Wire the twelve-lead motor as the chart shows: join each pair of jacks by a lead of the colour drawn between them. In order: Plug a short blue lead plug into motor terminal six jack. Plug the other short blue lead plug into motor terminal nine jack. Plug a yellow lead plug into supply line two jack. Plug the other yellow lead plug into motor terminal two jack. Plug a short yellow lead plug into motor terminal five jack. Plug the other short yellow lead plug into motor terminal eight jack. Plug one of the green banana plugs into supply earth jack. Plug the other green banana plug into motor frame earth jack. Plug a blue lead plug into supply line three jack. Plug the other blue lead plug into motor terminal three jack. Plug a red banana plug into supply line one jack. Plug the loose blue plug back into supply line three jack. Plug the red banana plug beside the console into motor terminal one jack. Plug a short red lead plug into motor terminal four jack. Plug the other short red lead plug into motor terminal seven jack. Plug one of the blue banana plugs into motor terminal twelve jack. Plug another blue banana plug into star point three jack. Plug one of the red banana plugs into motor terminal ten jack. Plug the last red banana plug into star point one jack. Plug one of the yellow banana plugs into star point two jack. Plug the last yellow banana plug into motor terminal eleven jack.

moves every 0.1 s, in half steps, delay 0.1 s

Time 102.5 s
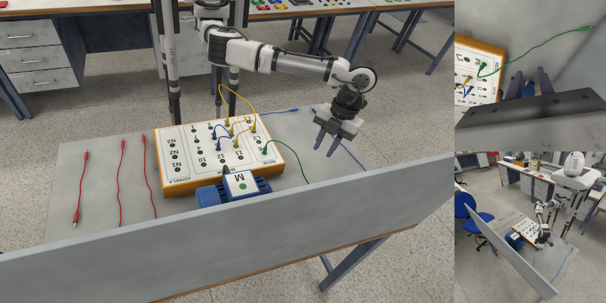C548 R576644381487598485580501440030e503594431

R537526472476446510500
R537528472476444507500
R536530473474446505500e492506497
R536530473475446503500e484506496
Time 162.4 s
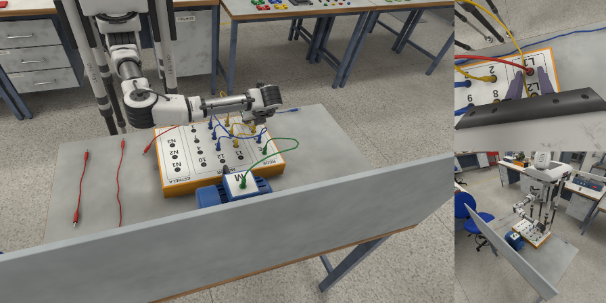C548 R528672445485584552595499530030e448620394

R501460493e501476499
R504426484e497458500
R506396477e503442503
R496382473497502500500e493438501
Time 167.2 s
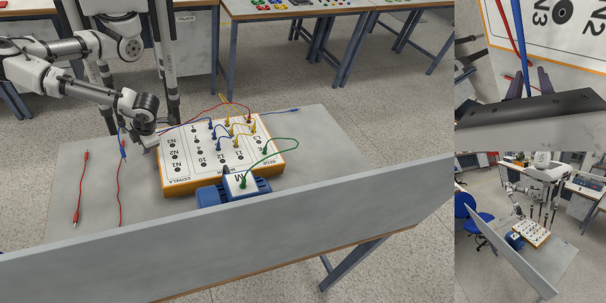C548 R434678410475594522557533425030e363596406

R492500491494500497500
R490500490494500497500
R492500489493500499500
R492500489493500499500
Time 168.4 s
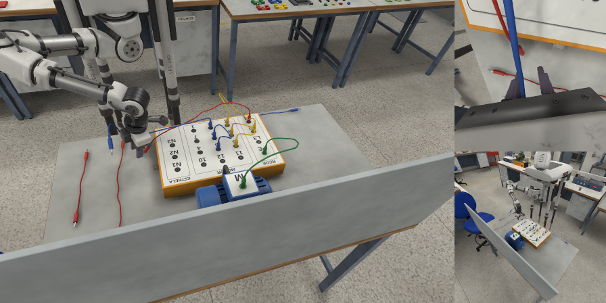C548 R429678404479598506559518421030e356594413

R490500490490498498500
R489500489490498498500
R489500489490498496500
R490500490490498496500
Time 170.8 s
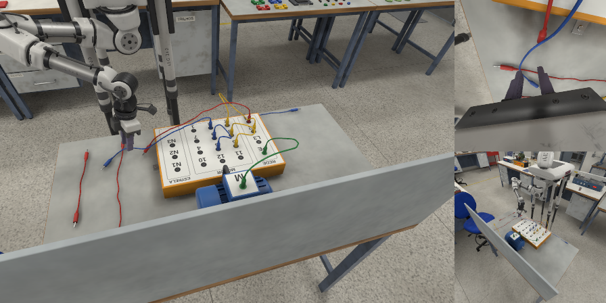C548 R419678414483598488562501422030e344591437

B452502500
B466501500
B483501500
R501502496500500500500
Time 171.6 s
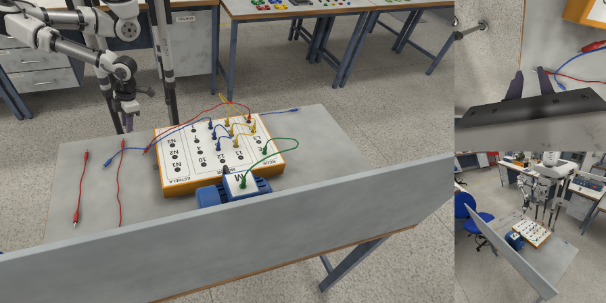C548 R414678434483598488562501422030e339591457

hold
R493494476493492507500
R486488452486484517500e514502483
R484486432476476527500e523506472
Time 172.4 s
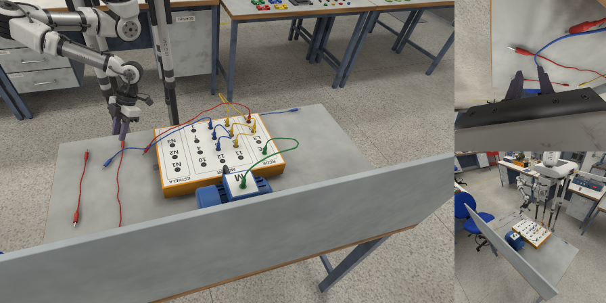C548 R410674416468585458579500439030e344592452

R484494440454466528500
R476506453456466524500
R473520462462470518500e489526500
R479536479474480511500e477556500
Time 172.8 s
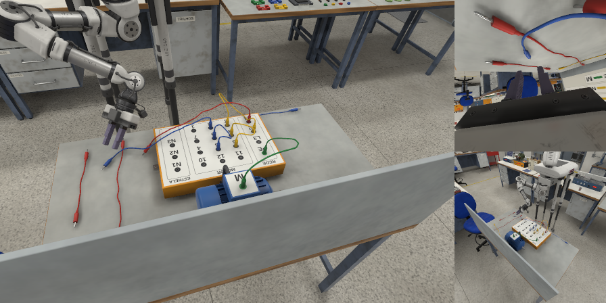C548 R407674405468562429591500459030e348590449

R489540491486490506500e482558496
R496528499
hold
hold
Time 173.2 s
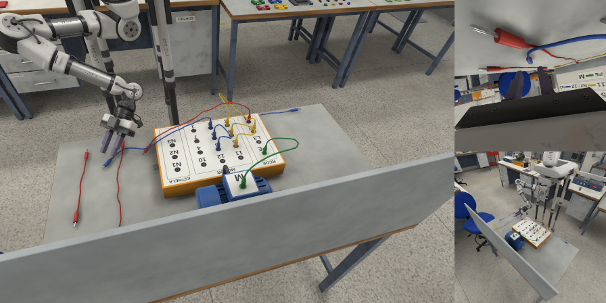C548 R405681403471554421594500466030e345600448

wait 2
R499514490500500500494
R497528480
R496536479
R496530484
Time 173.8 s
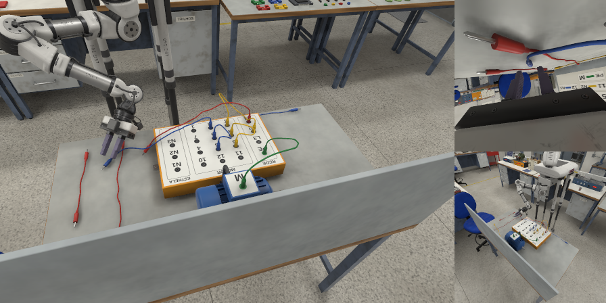C548 R404683401471554421594500465030e345602447

R497518491
hold
R500504497
R500504497501500499476
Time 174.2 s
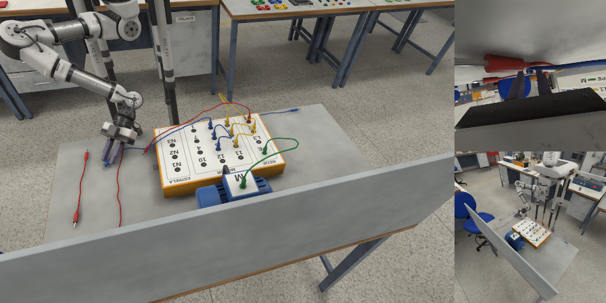C548 R404687399471554421594500465024e346604446

hold
hold
hold
hold
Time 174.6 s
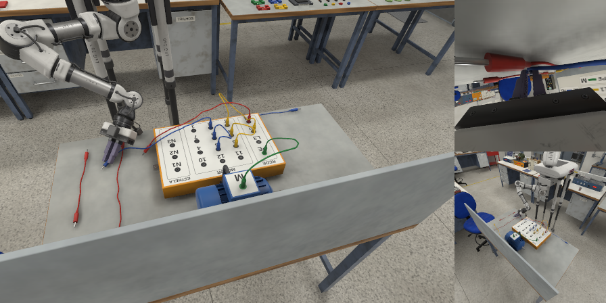C548 R404687399471554421594500465011e346604446

hold
R503476497
R507446496
R525412497504500499500
R545394503510500496500
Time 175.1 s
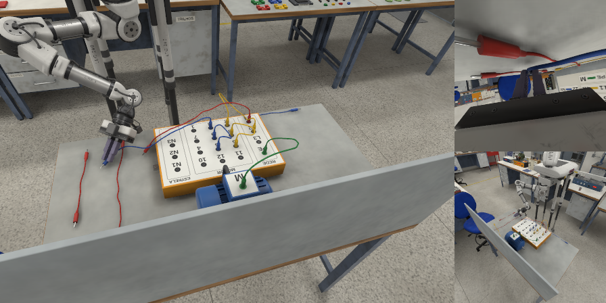C548 R404682398471555422594500465011e345601448

R565388509516500493500e508454509
R572390516520500492500e510474502
R576394520524500490500e517476494
R580396522528498489500
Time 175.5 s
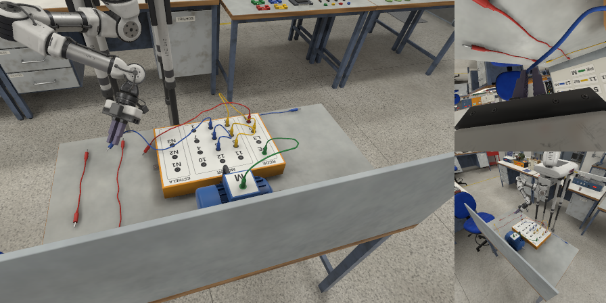C548 R416661400473563427594500465011e347591449

R585402521533498488500
R590410518535498488500
R596422515537500486500
R602432515538500485500e574488458
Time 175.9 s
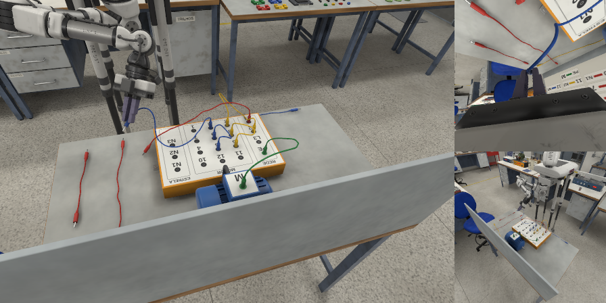C548 R432641404479579443594500466011e354585446

R606448517541500485500e581494457
R610460515541498485500e588502456
R612474514541498485500e591514456
R613484512540498483500e591510464
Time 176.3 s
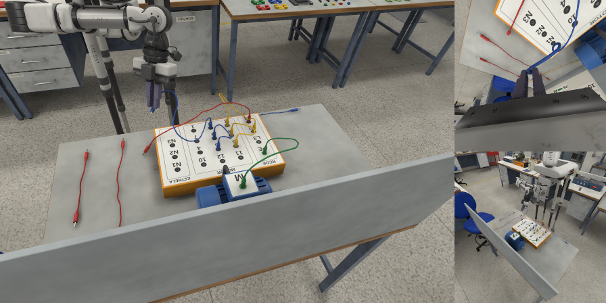C548 R453630408488594467594500466011e371584437

R612492514540500483500e592512468
R612492514540500483500e595520471
R613494512541500485500e599532473
R614496511540500483500e602534478
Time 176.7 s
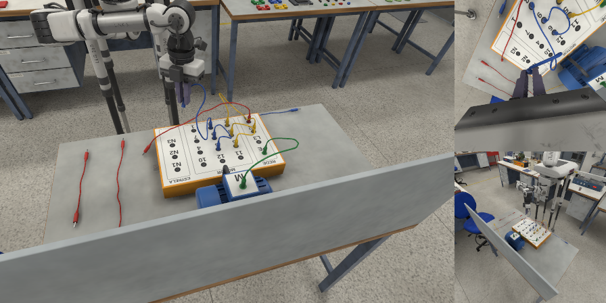C548 R476627411498600495594500466011e389587431

R616496512538500485500e606534485
R616496512535500485500e609534494
R617498514534500486500e615532502
R617502514534500486500e620530511
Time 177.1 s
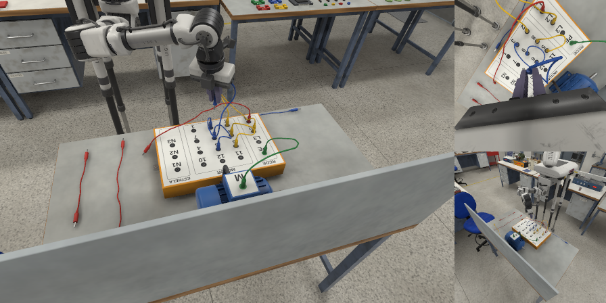C548 R499626413508597522594500466011e411594427

R619506515530500488500e623528522
R614518517527500488500e620528531
R600544516521500490500
R580576513518502493500
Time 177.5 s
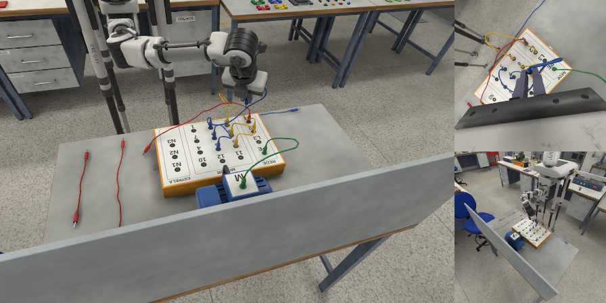C548 R523627417515589543594500467011e436599432

R548602506513502496500
R521616499507502496500e504562493
R507610493
R504596493
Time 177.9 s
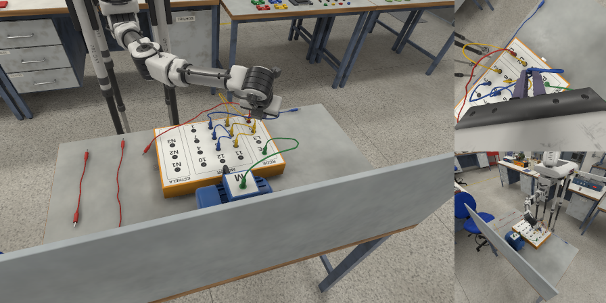C548 R534645419519584551594500466011e446611435

R504574496
R503554497
R499528499
R499510499
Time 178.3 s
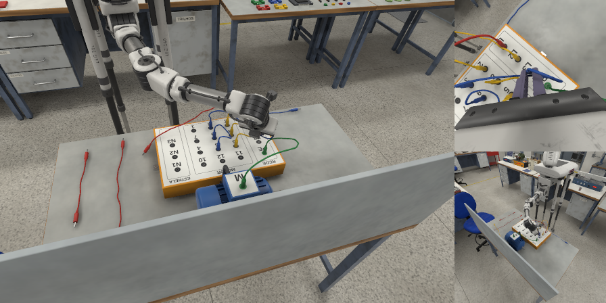C548 R535661418519584551594499466011e446619434

hold
hold
hold
hold
hold
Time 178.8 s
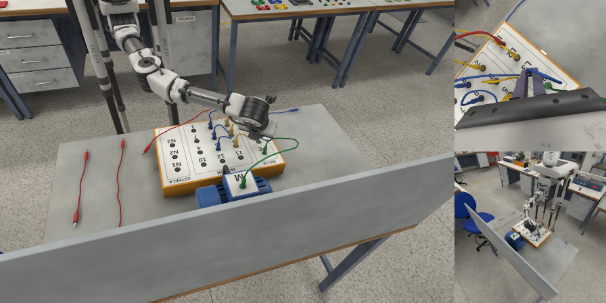C548 R535663418519584551594499466011e445620434

R501502501
R503506503
R503510506
R503512506
R501512501
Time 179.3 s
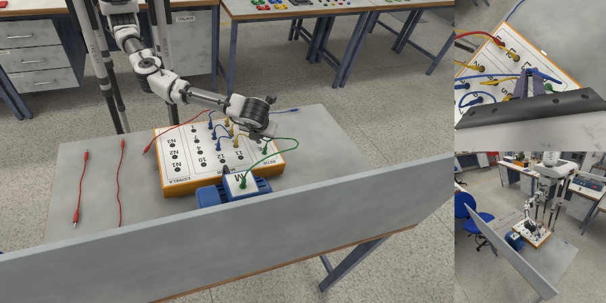C548 R535664419519584551594499466011e445620434

R500512500
R500512500
R500514500
R500514500
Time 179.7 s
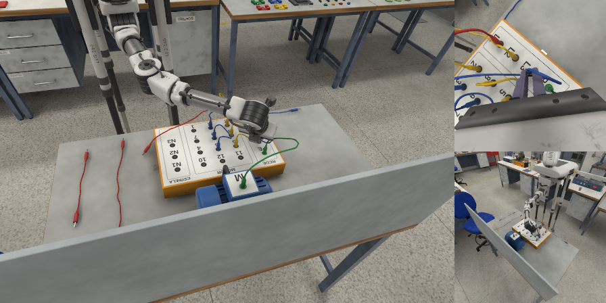C548 R535666419519584551594499466011e445622434

R500514500
R499514499499500501500
R499518499
R499520499
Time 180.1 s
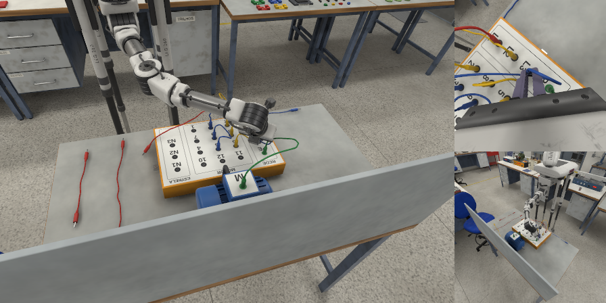C548 R535668419520584551594499466011e445623434

R499518499e497500500
R499520499
R499524499
R499528499
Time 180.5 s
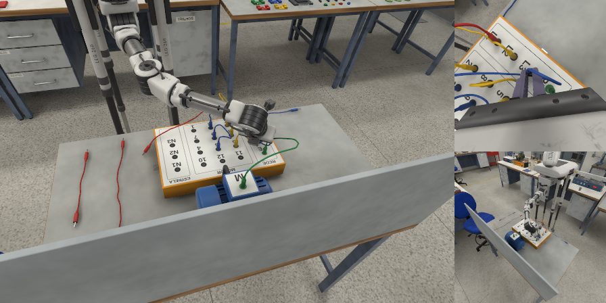C548 R535669419520583552594498466011e445623434

R499532499
R499536499
R500502497499500501500
hold
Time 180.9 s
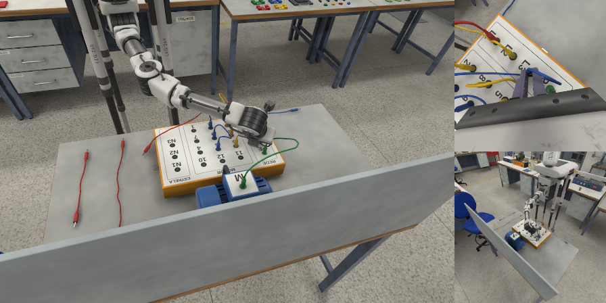C548 R535671419520583552594498466011e446624434

hold
hold
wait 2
R497494497499500501500
hold
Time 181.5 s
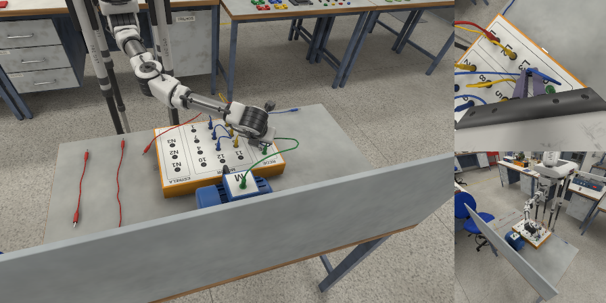C548 R535671419519583551594499466011e445624434

hold
R500500500
hold
hold
hold
R499500499500500500519
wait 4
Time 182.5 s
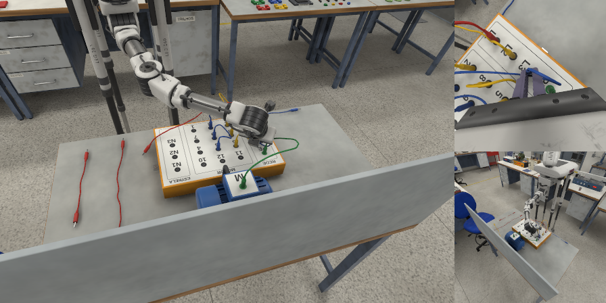C548 R535671419519584551594499466011e445624434

hold
R500498500
R493480493
R485454484
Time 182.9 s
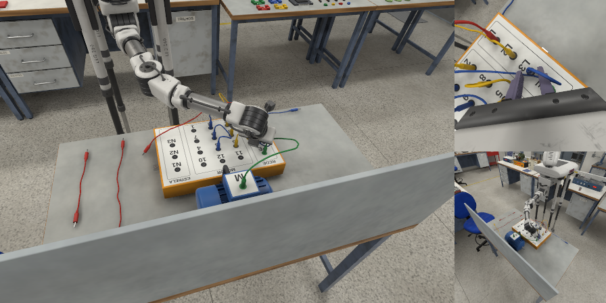C548 R535671419519584551594499466030e445624434

R473426473
R465408467
R462396459499502501500
R464392454496504501500e501432501
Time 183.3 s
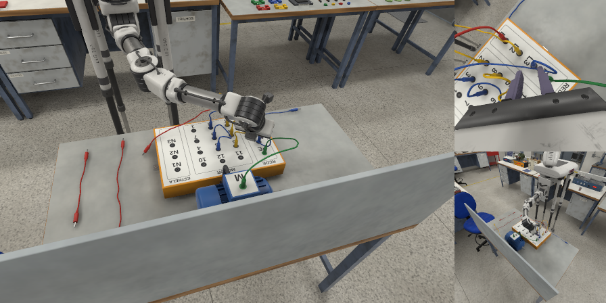C548 R531658414519584551594499466030e443618433

R452404454490508504500e476436493
R434420458486512506500e437448478
R411446469483518508500e393466462
R398466485480522511500e362472465
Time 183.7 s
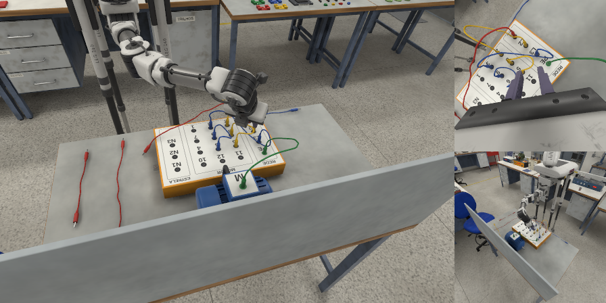C548 R521639405520587545592499461030e438606431

R390482502477524514500e350476473
R385492515476526515500e354474486
R385498520474528517500e363470500
R385500523474528520500e377464512
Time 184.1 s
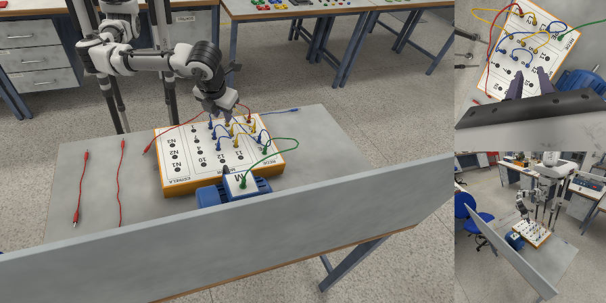C548 R500634404518595527584499446030e409600426

R385502523477528522500e394460520
R387506522477530522500e404456527
R390516519477530525500e413460532
R391526517479530527500e425464532
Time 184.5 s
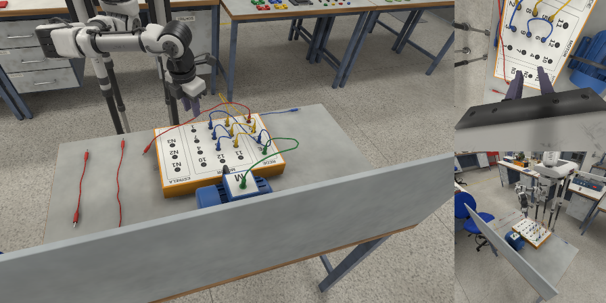C548 R477635408508599507572499431030e386593429

R394540515481528527500e435474531
R398554513484528527500e443480528
R405570509486528525500e457490522
R414582506486526525500e469500514
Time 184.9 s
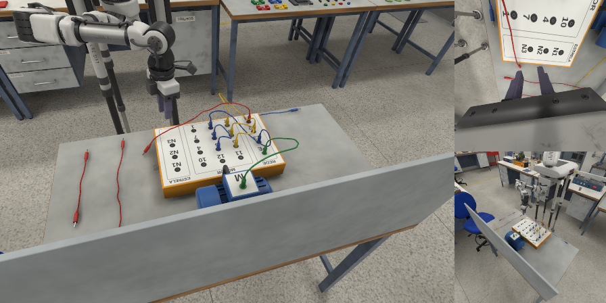C548 R455642411491599493557499418030e372587436

R424592505488522523500e479510507
R431598504491520520500e486518500
R445596504494516517500e492524494
R460588502496512513500e499530490
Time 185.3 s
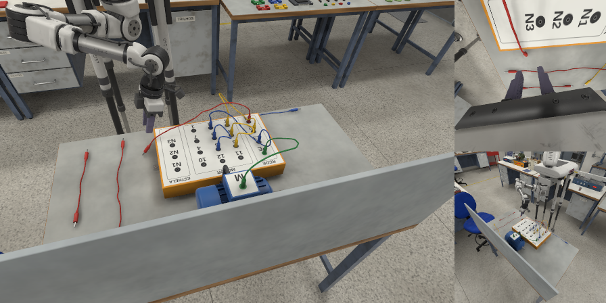C548 R439660412474596487543499410030e366588438

R480570503e502528490
R493554501499504504500
R499532501
R500514500500500500500
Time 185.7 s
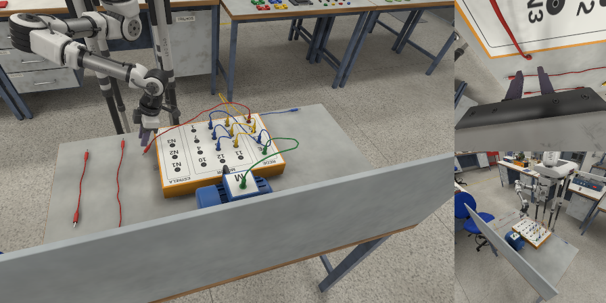C548 R433674413467594487537500407030e366594436

hold
hold
hold
R501510496504496487494
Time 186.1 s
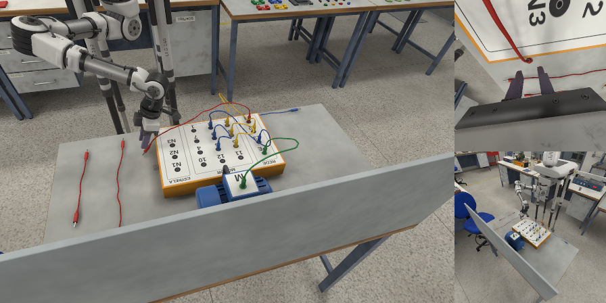C548 R433676413467593487537500407030e367595435

R503518494510492473500
R503524494513490468500
R507522499513490470500
R507522501507494482500
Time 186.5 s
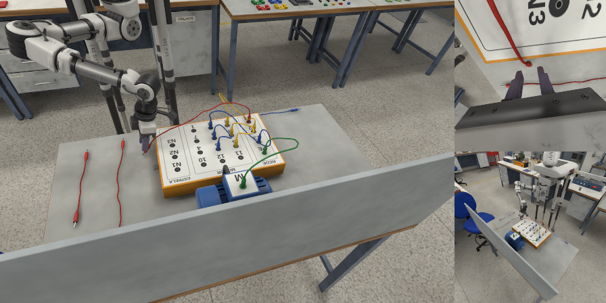C548 R434679412481598491541500409029e359600438

R507520504
R506512503
hold
hold
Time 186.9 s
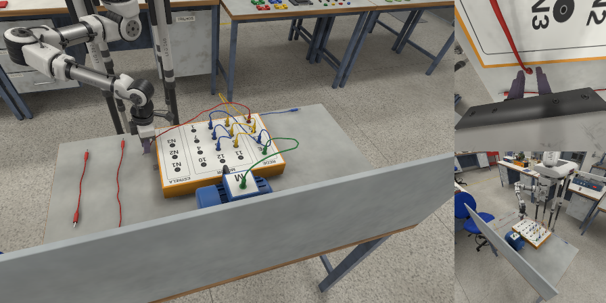C548 R435683413489599494544500410024e356605439

R500500500500500500476
Re503492500
hold
hold
hold
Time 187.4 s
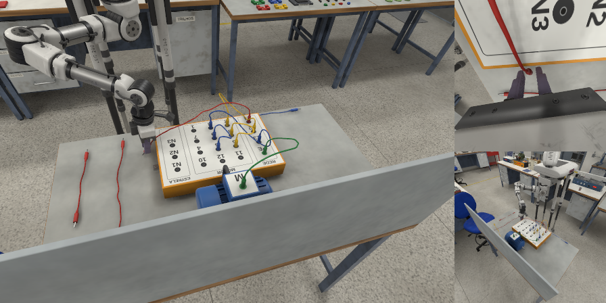C548 R435683412489599494544500410024e356604439

hold
hold
hold
hold
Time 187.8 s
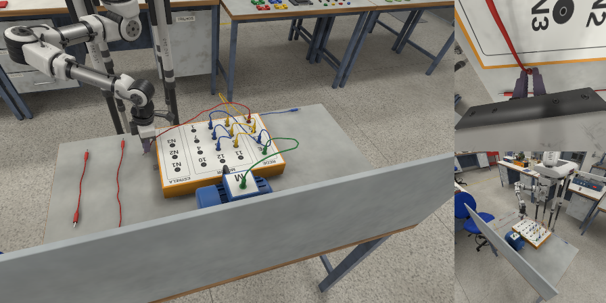C548 R435683412489599494544500410011e356604439

hold
R503474503
R511448506501502499500
R537426514506506489500
R562422523510512479500e509486497
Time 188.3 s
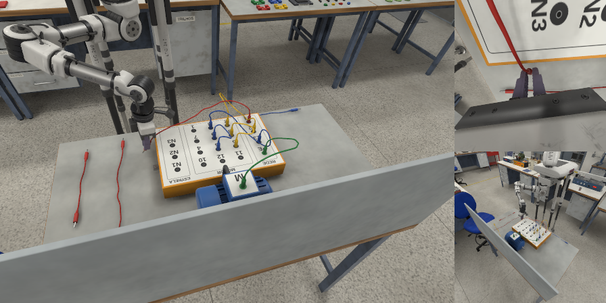C548 R436678413489599494543499410011e356602439

R576430529514518469500e503502497
R579444532516522459500e493520501
R577458533516524453500
R576464532515526452500
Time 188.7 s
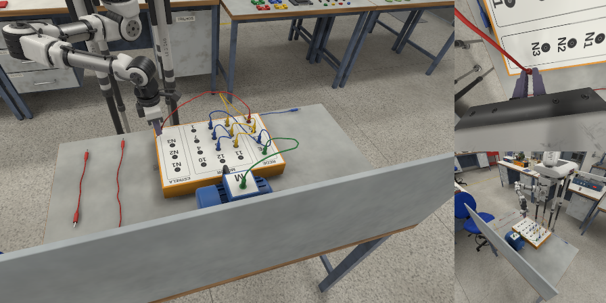C548 R450665418509600503533500406011e356602439

R579470535512526452500
R580476536510524453500e483554506
R577490536506520460500e497542500
R570508532505514470500e507538493
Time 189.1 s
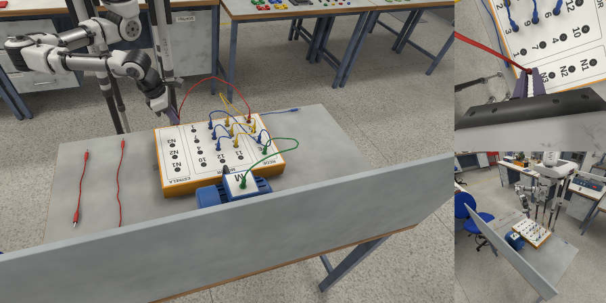C548 R466659425541591507516500401011e353612440

R549528522502508482500e510534490
R524536510
R507528504500502497500
hold
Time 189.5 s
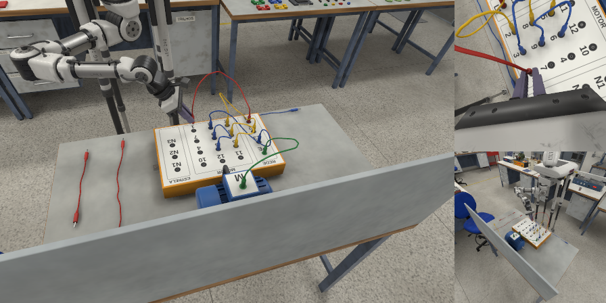C548 R476663430554584505509500400011e354619439

hold
hold
hold
R499502499
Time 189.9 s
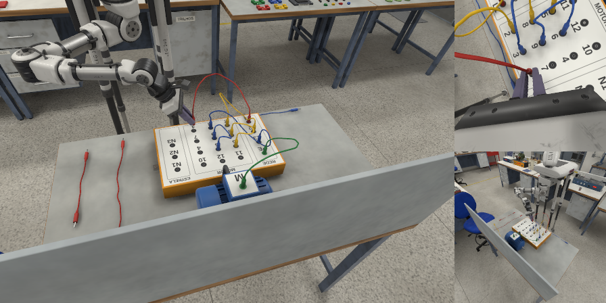C548 R476664430554584505508500400011e354620439

R499506499
R500512500
R500512500
R500512500
